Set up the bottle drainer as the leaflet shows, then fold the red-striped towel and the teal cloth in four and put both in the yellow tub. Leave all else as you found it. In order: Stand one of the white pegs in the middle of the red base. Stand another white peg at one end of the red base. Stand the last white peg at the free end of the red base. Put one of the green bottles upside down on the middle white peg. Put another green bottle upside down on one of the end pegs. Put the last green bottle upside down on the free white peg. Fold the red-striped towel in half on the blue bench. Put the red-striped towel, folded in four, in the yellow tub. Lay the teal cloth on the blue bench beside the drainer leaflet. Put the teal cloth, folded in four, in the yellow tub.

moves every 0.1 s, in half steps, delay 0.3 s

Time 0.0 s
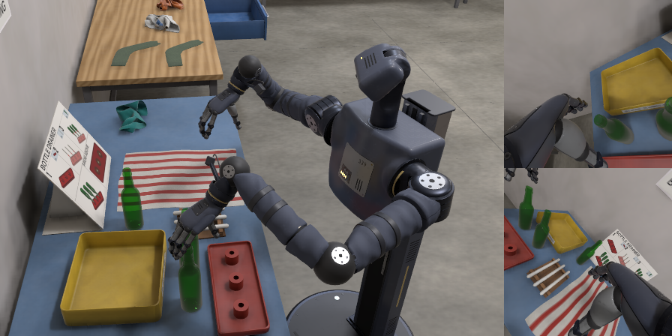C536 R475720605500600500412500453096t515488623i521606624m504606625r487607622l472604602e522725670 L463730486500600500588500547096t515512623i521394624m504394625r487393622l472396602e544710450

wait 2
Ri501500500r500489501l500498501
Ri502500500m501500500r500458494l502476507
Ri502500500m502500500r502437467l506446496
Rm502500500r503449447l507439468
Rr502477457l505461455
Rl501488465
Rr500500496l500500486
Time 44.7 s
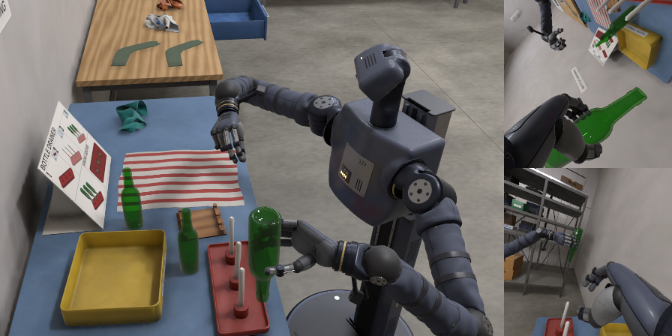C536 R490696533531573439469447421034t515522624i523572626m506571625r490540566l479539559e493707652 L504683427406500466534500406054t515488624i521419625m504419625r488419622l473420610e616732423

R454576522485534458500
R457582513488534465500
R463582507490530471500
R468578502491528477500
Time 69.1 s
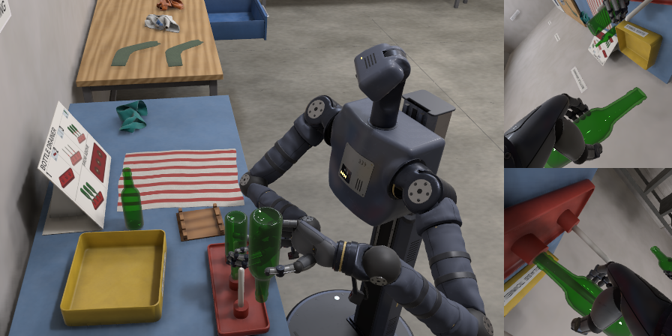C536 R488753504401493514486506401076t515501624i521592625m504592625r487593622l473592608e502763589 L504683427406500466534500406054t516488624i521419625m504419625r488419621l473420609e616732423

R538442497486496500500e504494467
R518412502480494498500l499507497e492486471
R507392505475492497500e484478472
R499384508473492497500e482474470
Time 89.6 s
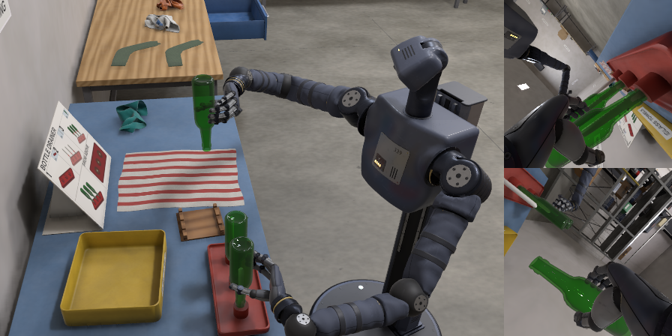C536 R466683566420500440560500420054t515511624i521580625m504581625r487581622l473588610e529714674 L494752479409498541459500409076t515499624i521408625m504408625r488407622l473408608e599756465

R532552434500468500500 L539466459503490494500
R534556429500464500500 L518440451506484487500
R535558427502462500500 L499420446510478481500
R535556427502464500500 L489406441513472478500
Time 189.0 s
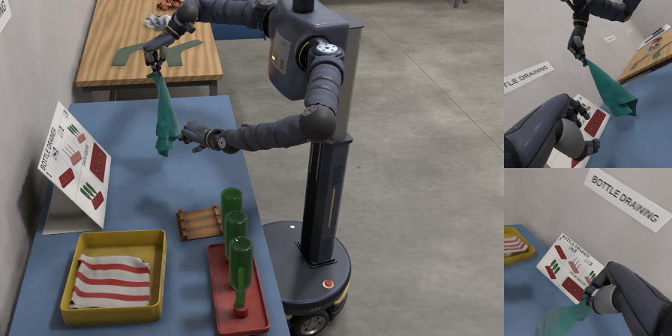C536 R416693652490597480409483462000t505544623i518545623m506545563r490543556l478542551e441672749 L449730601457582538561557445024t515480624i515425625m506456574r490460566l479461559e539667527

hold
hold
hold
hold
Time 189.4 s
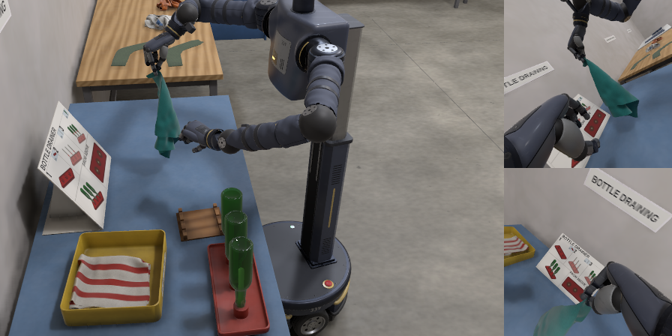C536 R416693652490597480409483462000t505544623i518545623m506545563r490543556l478542551e441672749 L449730601457582538561557445024t515480624i515425625m506456574r490460566l479461559e539667527

hold
hold
hold
hold
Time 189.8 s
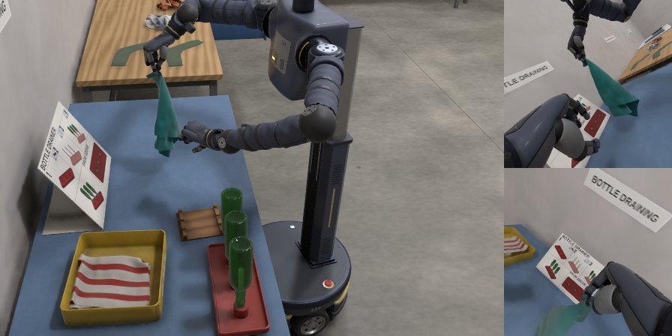C536 R416693652490597480409483462000t505544623i518545623m506545563r490543556l478542551e441672749 L449730601457582538561557445024t515480624i515425625m506456574r490460566l479461559e539667527

hold
R496488484500504500500 L496504502510496501500t500503500i500498500
R492478469500508500500 L495510505522490499500
R489474459500510500500 L493518505532484500500
R486474455502512500500 L489522505543480503500
R486472455500512502500 L487524508549476504500
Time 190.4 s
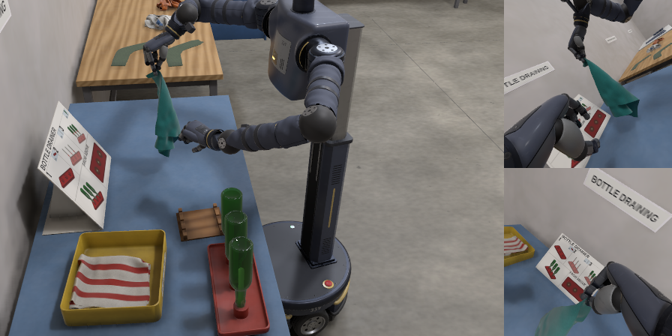C536 R416692651490597480409483463000t505544623i518545623m506545563r490543556l478542551e440671748 L449730601457581540561559448025t515481624i515425625m506456574r490460566l479461559e539668527

R487472457500512502500 L485524510549474504500
R487470459500512500500 L487526512549474502500
R489472457500512500500 L488526514551476502500
R488472455500512500500e491472445 L488526514551476504500e475562529
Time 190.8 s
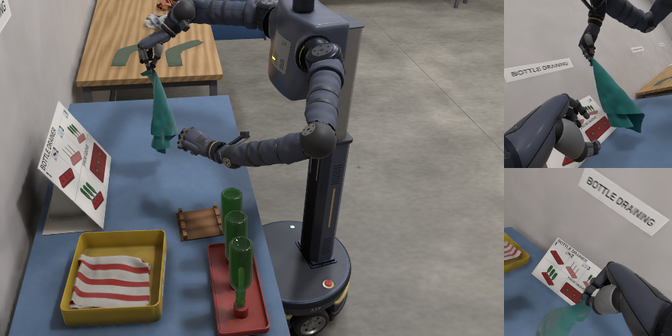C536 R413686641488598482406483471000t505544623i518545623m506545563r490543556l478542551e435668735 L446734603449565556566572477028t515483624i515423625m506456574r490460566l479461559e541682529

R487472457500512500500 L488526514549476504500
R487472461500512502500 L488526514549476502500
R490478467500510502500 L486526516549476502500
R496486480 L486526518549474502500
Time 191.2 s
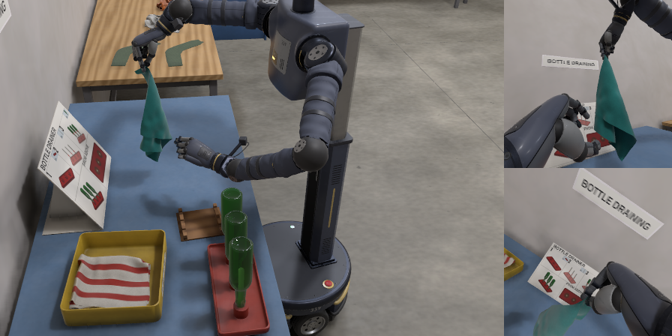C536 R411680632486598483404483480000t505544623i518545623m506545563r490543556l478542551e433663722 L443739606436540566565574518028t515483624i515423625m506456574r490460566l479461559e537696535

R500494496498502500500 L488526518551474502500
R500500502 L486524520551476502500e483564561
L486524520549476502500e482558565
L486524518549476502500e487558570
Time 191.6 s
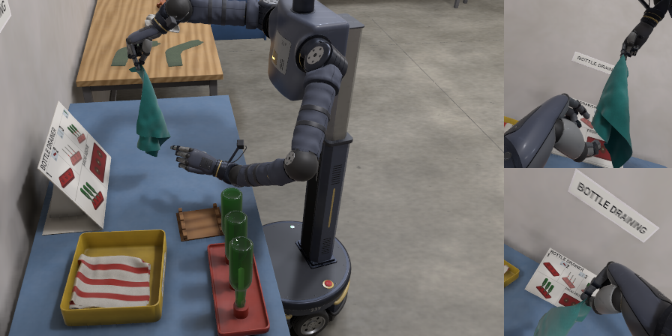C536 R408675625485598484403483486000t505544623i518545623m506545563r490543556l478542551e433659712 L439744609423514563557561555028t515483624i515423625m506456574r490460566l479461559e533711544

R500500500 L486524518549476502500e489554574
L486524520549476502500e489548576
L488522520547476502500e489542574
L490516515536482502500
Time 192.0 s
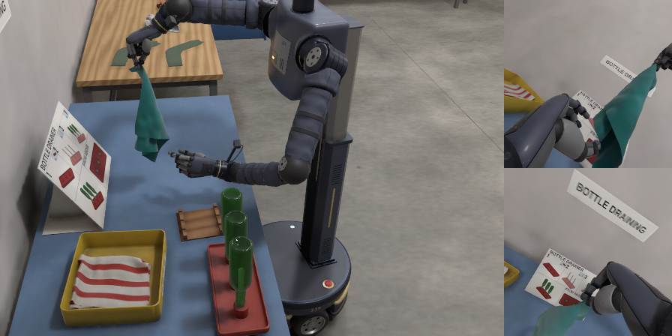C536 R408675625485597483402482487000t505544623i518545623m506545563r490543556l478542551e433659713 L436748612413491549543535583028t515483624i515423625m506456574r490460566l479461559e530724559

L491510511524488501500
L497506504512492499500
L500502500504498500500
hold
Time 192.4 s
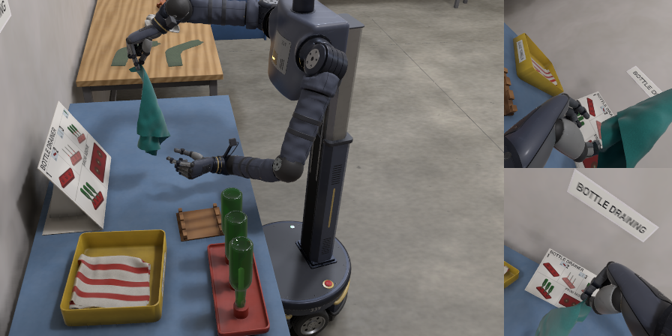C536 R408675625485597483402482487000t505544623i518545623m506545563r490543556l478542551e433659713 L433752615407476528527506596028t515483624i515423625m506456574r490460566l479461559e527733574

L500498500500500500500
hold
hold
L500500500
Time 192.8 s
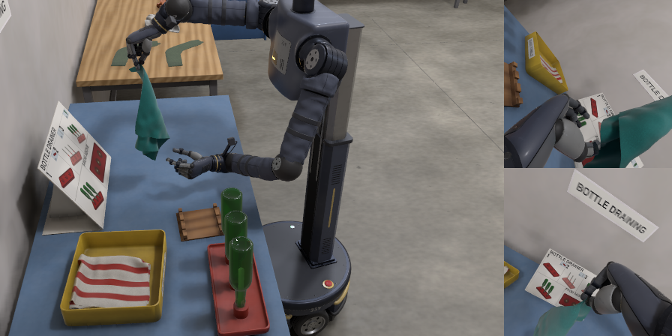C536 R408675625485597483402482487000t505544623i518545623m506545563r490543556l478542551e433659713 L432753616406474524524500597028t515483624i515423625m506456574r490460566l479461559e527735576

hold
hold
hold
hold
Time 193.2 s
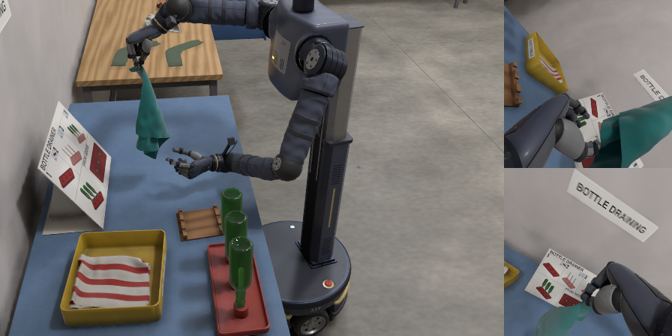C536 R408675625485597483402482487000t505544623i518545623m506545563r490543556l478542551e433659713 L432753616406474523524500597028t515483624i515423625m506456574r490460566l479461559e527735576

hold
hold
hold
hold
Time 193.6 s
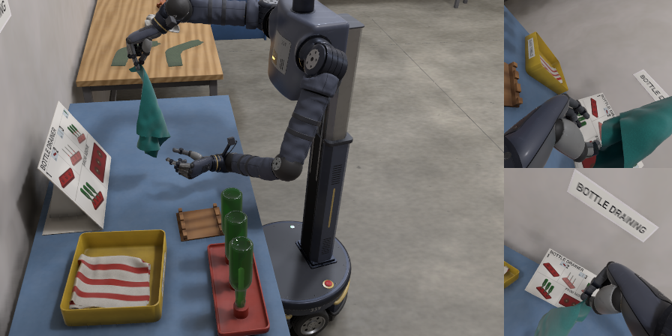C536 R408675625485597483402482487000t505544623i518545623m506545563r490543556l478542551e433659713 L432753616406474523524500597028t515483624i515423625m506456574r490460566l479461559e527735576

hold
hold
hold
hold
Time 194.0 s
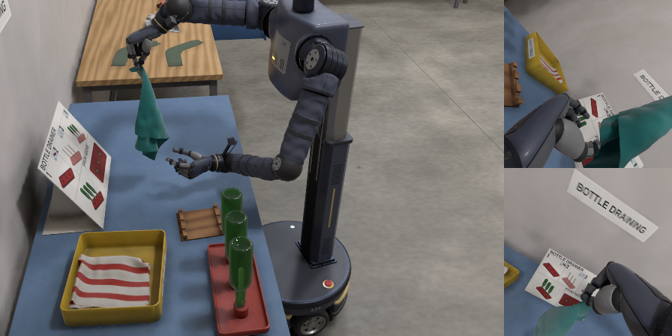C536 R408675625485597483402482487000t505544623i518545623m506545563r490543556l478542551e433659713 L432753616406474523524500597028t515483624i515423625m506456574r490460566l479461559e527735576

hold
hold
hold
L501498508494490497500t500499500
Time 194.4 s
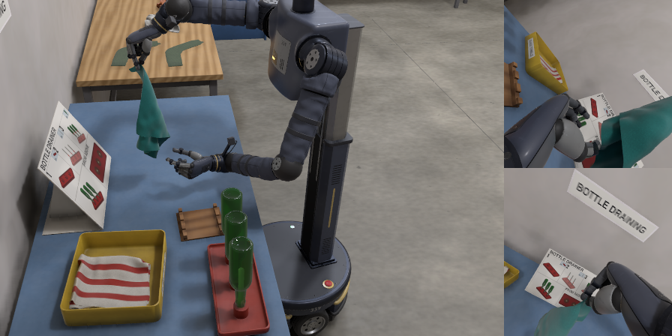C536 R408675625485597483402482487000t505544623i518545623m506545563r490543556l478542551e433659713 L432753616406474523524500597028t515483624i515423625m506456574r490460566l479461559e527735576

L500496516485476494500t500492499i500506499m500500499r500500499
L499492526479464493500t500497500i500503500m499500500r500499500
L500490532473456491500t500494500i500506500m500500499r500500499
L500490534470450490500t501487498i501512498m500500497r500500497l500500498e467510591
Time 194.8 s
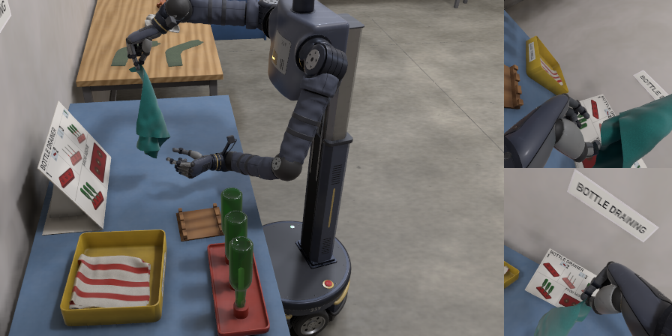C536 R408675625485597483402482487000t505544623i518545623m506545563r490543556l478542551e433659713 L432753617405476519519503598027t515483624i515424625m506456574r490460566l479461559e527735578

L498492532470450490500t500498500i500503500m500500501r499500500l500501500e468504597
L485490524477460493500t500505501i500496501r500500501l500500501e470496586
L471492514485474494500
L464492502492486497500
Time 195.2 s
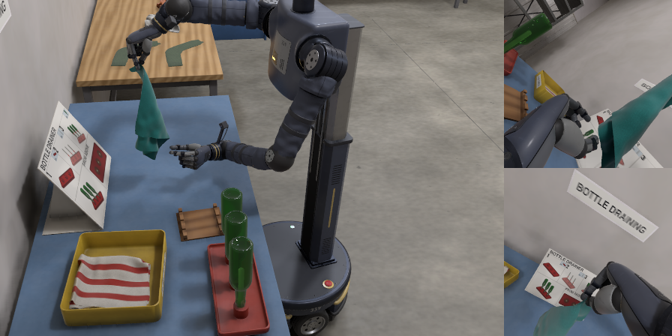C536 R408675625485597483402482487000t505544623i518545623m506545563r490543556l478542551e433659713 L432751622402484490486523596011t516472623i516434624m506457572r490460564l479461558e522738594

L461494493t500502500e466482516
L461496491e469482508
L465496492e477486509
L479496496
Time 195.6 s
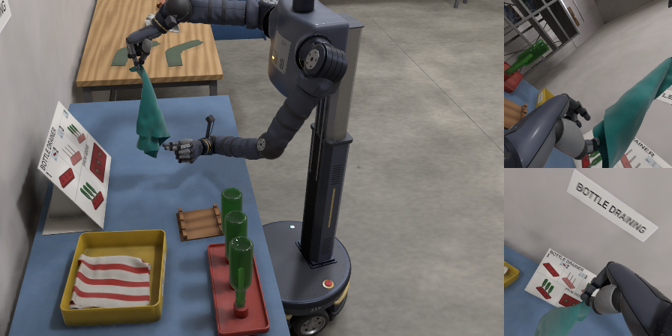C536 R408675625485597483402482487000t505544623i518545623m506545563r490543556l478542551e433659713 L425750624404486474471534589022t515479625i516427626m506457574r490460566l479461560e515736608

hold
hold
hold
hold
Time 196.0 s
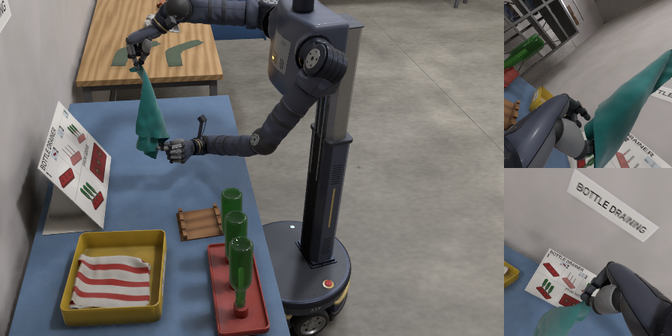C536 R408675625485597483402482487000t505544623i518545623m506545563r490543556l478542551e433659713 L419749622404486474471534589023t515480625i516427626m506457574r490460566l479461560e510733610

hold
hold
hold
hold
